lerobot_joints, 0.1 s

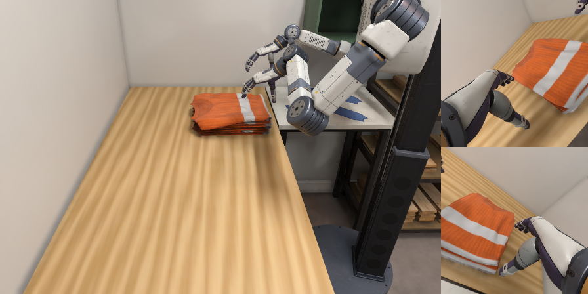R joints -6 35 11 110 53 -61 -14, 496 -354 1013, 16 12 -98, 94 28 19, 96, tips 15 -12 123, 21 106 124, 4 106 125, -13 107 122, -28 102 103. L joints 34 11 -71 110 -4 -92 68, 451 -63 1008, 11 -4 -99, -99 8 -11, 96, tips 15 12 123, 21 -106 124, 4 -106 125, -13 -107 122, -27 -101 104. Torso joints 884. Base. Camera 288 1237 1570, 21 -83 -52, -97 -25 1
{"right_j1.pos": -6.3, "right_j2.pos": 35.0, "right_j3.pos": 11.4, "right_j4.pos": 110.1, "right_j5.pos": 52.5, "right_j6.pos": -60.9, "right_j7.pos": -14.4, "right_grip.pos": 100, "right_thumb_x.pos": 15.2, "right_thumb_y.pos": -12.3, "right_thumb_z.pos": 122.8, "right_index_x.pos": 21.0, "right_index_y.pos": 105.8, "right_index_z.pos": 123.9, "right_middle_x.pos": 4.0, "right_middle_y.pos": 106.4, "right_middle_z.pos": 125.3, "right_ring_x.pos": -12.9, "right_ring_y.pos": 107.1, "right_ring_z.pos": 122.0, "right_little_x.pos": -27.5, "right_little_y.pos": 102.5, "right_little_z.pos": 103.3, "left_j1.pos": 33.6, "left_j2.pos": 10.8, "left_j3.pos": -70.9, "left_j4.pos": 109.6, "left_j5.pos": -4.1, "left_j6.pos": -92.2, "left_j7.pos": 68.4, "left_grip.pos": 100, "left_thumb_x.pos": 14.8, "left_thumb_y.pos": 11.8, "left_thumb_z.pos": 123.0, "left_index_x.pos": 21.0, "left_index_y.pos": -106.0, "left_index_z.pos": 124.1, "left_middle_x.pos": 3.9, "left_middle_y.pos": -106.4, "left_middle_z.pos": 125.4, "left_ring_x.pos": -12.6, "left_ring_y.pos": -106.9, "left_ring_z.pos": 122.0, "left_little_x.pos": -27.4, "left_little_y.pos": -101.1, "left_little_z.pos": 104.0, "t1.pos": 883.6, "forward.pos": 0.0, "left.pos": 0.0, "turn_left.pos": 0.0}

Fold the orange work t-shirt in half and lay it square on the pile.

{"right_j1.pos": -1.9, "right_j2.pos": 35.5, "right_j3.pos": 9.1, "right_j4.pos": 111.7, "right_j5.pos": 46.4, "right_j6.pos": -66.2, "right_j7.pos": -7.1, "right_grip.pos": 100, "right_thumb_x.pos": 15.1, "right_thumb_y.pos": -12.6, "right_thumb_z.pos": 123.4, "right_index_x.pos": 20.9, "right_index_y.pos": 106.1, "right_index_z.pos": 124.7, "right_middle_x.pos": 4.0, "right_middle_y.pos": 106.0, "right_middle_z.pos": 125.2, "right_ring_x.pos": -12.8, "right_ring_y.pos": 107.1, "right_ring_z.pos": 122.1, "right_little_x.pos": -27.8, "right_little_y.pos": 104.5, "right_little_z.pos": 102.8, "left_j1.pos": 34.0, "left_j2.pos": 15.5, "left_j3.pos": -67.3, "left_j4.pos": 111.8, "left_j5.pos": -0.1, "left_j6.pos": -92.2, "left_j7.pos": 66.9, "left_grip.pos": 100, "left_thumb_x.pos": 14.9, "left_thumb_y.pos": 12.1, "left_thumb_z.pos": 123.4, "left_index_x.pos": 20.9, "left_index_y.pos": -106.0, "left_index_z.pos": 124.3, "left_middle_x.pos": 3.9, "left_middle_y.pos": -106.0, "left_middle_z.pos": 125.3, "left_ring_x.pos": -12.6, "left_ring_y.pos": -106.9, "left_ring_z.pos": 122.1, "left_little_x.pos": -28.1, "left_little_y.pos": -104.1, "left_little_z.pos": 102.1, "t1.pos": 883.8, "forward.pos": 0.0, "left.pos": 0.0, "turn_left.pos": 0.0}
